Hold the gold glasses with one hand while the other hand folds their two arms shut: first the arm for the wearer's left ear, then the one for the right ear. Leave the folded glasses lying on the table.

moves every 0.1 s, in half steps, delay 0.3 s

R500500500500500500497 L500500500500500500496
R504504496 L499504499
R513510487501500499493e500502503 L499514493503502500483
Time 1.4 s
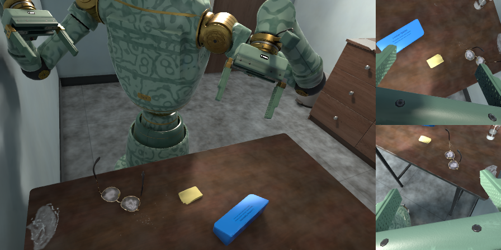C537 R421568397567558454453485413110e373603448 L538568358477578442403481514110e601571414

R529520472e501504504 L496530482504506499500
R546532455501500496490e514510497 L493550470507508499483
R562544440503498494500 L491568459510510499500
R569552430502498493491e543522484 L489582452511512497483
R570556426502500493500e546520484 L482584450511514497500
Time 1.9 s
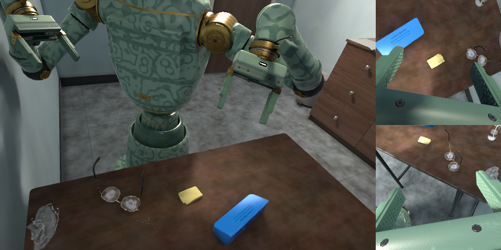C537 R425571393568557454453486413090e373603449 L537573355476580445403481516079e600573414

R568560426502500493495e540514484 L475578454511514497484
R554566426502500493500 L458562463511512497500e486488463
R532572427503500492500 L441546471511512500485
R511582431503498492500 L423526480510512499500e456506431
R493590435504498490500 L407512487510512499486e429534418
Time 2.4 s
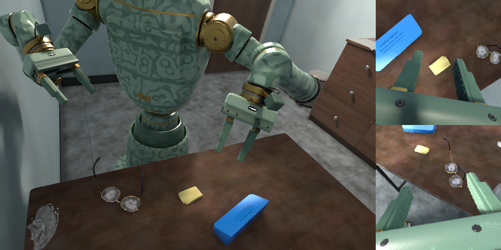C537 R443586375572555457454491412076e383608445 L532594343472586457405482524043e598577411

R494598442503500492500 L393502493510512499500e411540414
R502600451503500492500 L390496495509512497493e405530419
R519594462 L400494497509510497500e411518431
R529586472501500496500 L412496496507508499495
R530568482 L434498498506508500500
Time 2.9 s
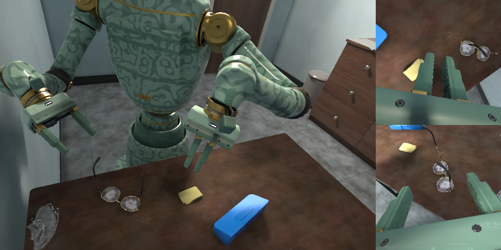C537 R445609358577551460455498411076e392612444 L509599339470590469408480533004e584580393

R521546490 L456498501503506500500
R513524496500502500500 L477498502
hold
hold
hold
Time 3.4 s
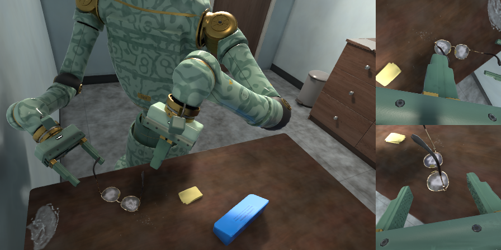C537 R451626352578549461456500410076e400615444 L491599338469592476410480538000e565582380

hold
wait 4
R511508497
R524518493
R541530488500498500500
R548536484499498499493
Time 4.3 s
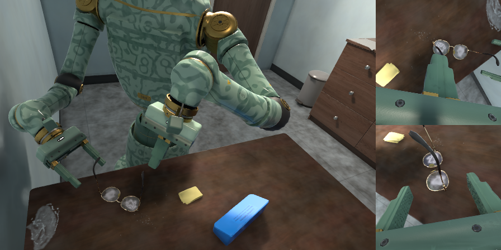C537 R451627352578549461455500411076e401615444 L490599338469592476410480538000e565583380

R550538485
R543536489500500500492e540500492
R527524493
R513514496
R504506499 L500498500
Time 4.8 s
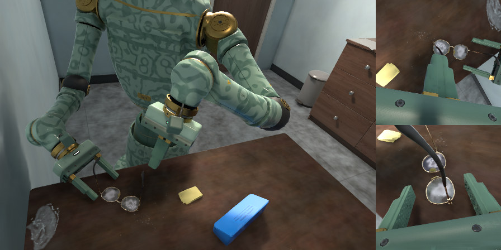C537 R462636349579548462457500410062e408615442 L491599338469592476410480538000e565583380

hold
hold
hold
hold
hold
hold
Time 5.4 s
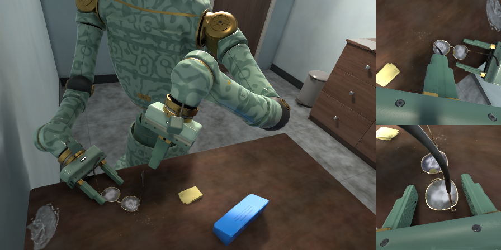C537 R465639348579548462456500410062e412615441 L491599338469592476410480538000e565583380

R499498501
hold
R500498500
hold
R500498500500500500497
R500504500
R500508500500502500497
R500506500
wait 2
R500502500500500503486
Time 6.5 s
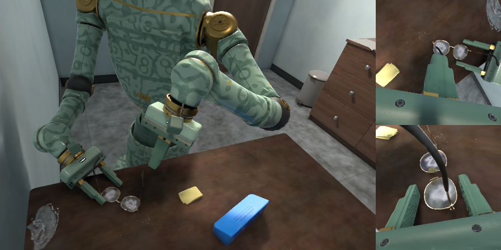C537 R465639348579548462456500410056e412615441 L491599338469592476410480538000e565583380

hold
hold
R500504500500500500500
R500504500500500500495
hold
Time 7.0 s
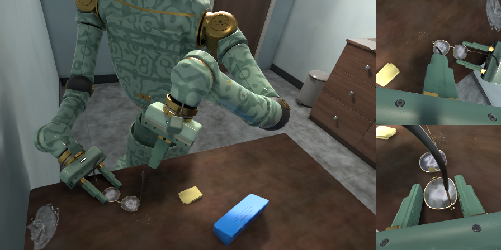C537 R465639348578549461456500410045e412615441 L491599338469592476410480538000e565583380

hold
L504522499501500499500
L509546494500500497500
L509566492
L504572490499500496500
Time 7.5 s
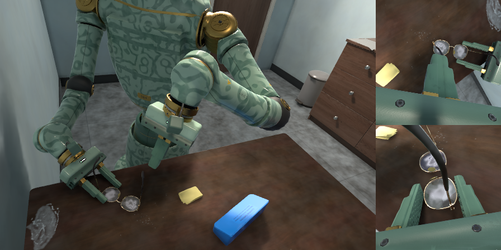C537 R465639348579548461456500410045e412615441 L491599338469592476410480538000e565583380

L495570489e486546520
L482558490e476542515
L470540498
L460526508
L452518516
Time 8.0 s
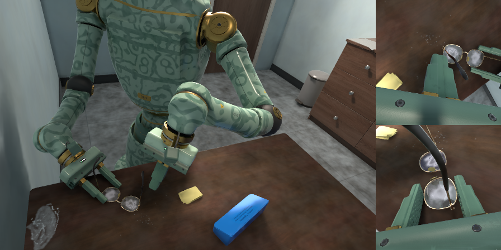C537 R465639348579548461456500410045e412615441 L491616336472593476409482538000e564592384

L446516522
L447522523
L453530520
L460540516
L466544514
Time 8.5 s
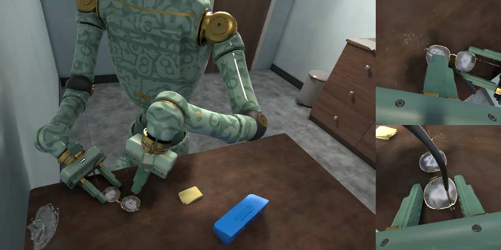C537 R465639348579548461456500410045e412615441 L479623339472593476409483538000e555597384

L474544511e480530519
L484538507
L491528506
L496514501
L499506501
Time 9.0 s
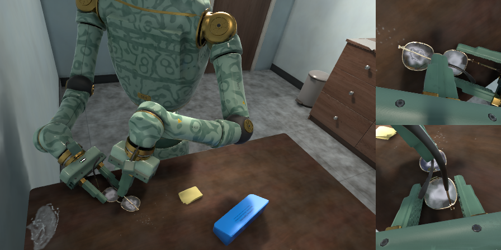C537 R465639348579548461456500410045e412615441 L470634342472593476409483538000e548604387

hold
hold
L507474502
L510446504
L501426513500500503500
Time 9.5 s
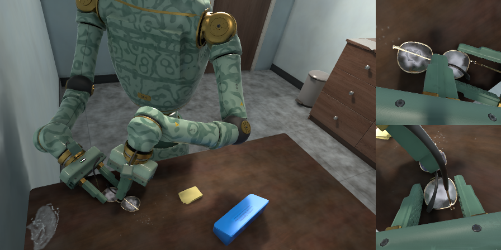C537 R465639348579548461456500410045e412615441 L470637343472593475409483538000e547606388

L484426527501500504500
L457438542503502506500
L434452550504502507500e449492479
L422472543e432500485
L422486526e429498490
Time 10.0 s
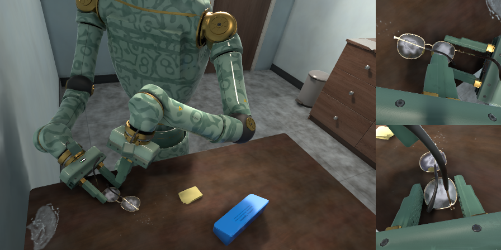C537 R465639348579548461456500410045e412615441 L468622347470592476409481538000e548600384

L443494496
L472496471
L511498462
L539498465
L554508473
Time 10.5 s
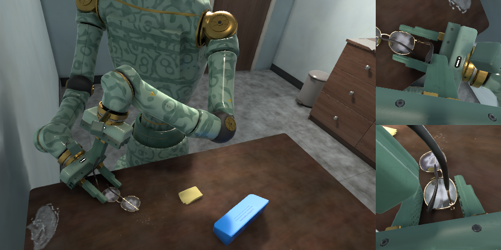C537 R465639348579548461456500410045e412614441 L451617352468592478410478538000e533598380

L554520475499500499500
L550534477497500497500
L546542478497498497500
L538550482499498496500e525526523
L531554486499500496500
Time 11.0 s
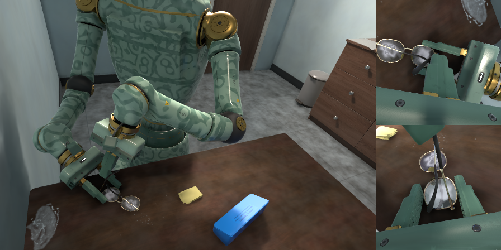C537 R465639348579548461456500410045e412615441 L461619344468592477410478538000e539598380

L521554490
L516546493497500497500
L509532497
L504518499
hold
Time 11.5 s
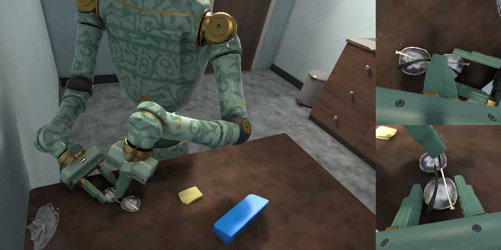C537 R465639348579548461456500410045e412615441 L470633340471593476409481538000e546604386

L500502500
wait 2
R500500500500500503527 L501486504
R500498500500500503531 L506466509
L512446521
R501496504 L521436536500498500511
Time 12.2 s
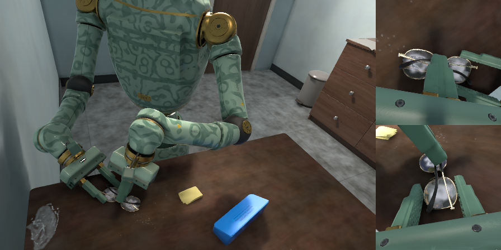C537 R465639348579548461456500410045e412615441 L471636340471593475409482538000e547605388

R499486504 L530432540501498499500e533470488
R493474504 L543432536501500499534e541464488
R486452508 L559432526e557456492
R479436512 L570434518501500499521e567450497
R469422516 L569438514
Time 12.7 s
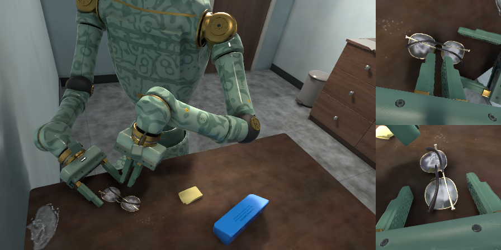C537 R465638348578549461456500410076e412615441 L475623346472592475409482537011e552600385

R464420521 L562446512
R467432518e469494500 L541464508
R477450514 L520482503
R489474505
R496490501 L503498500500500500503
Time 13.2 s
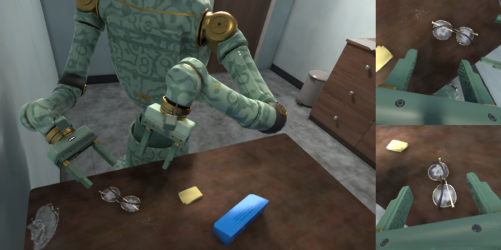C537 R458622351578549461455500411076e404614442 L491607351472593475409483537058e568588384

L501498501
hold
hold
hold
hold
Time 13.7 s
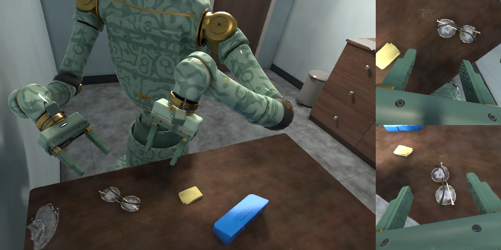C537 R455615353578549461456500410076e401613441 L493604351472593475409482537061e570586385

hold
hold
hold
hold
hold
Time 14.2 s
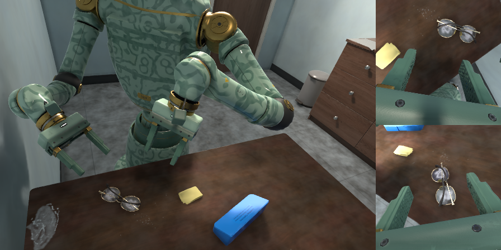C537 R455615353578549461456500410076e401613441 L493604351472593475409482537061e570586385

hold
hold
hold
hold
hold
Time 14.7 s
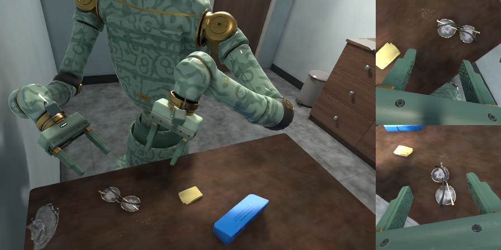C537 R455615353578549461456500410076e401613441 L493604351472593475409482537061e570586385

done
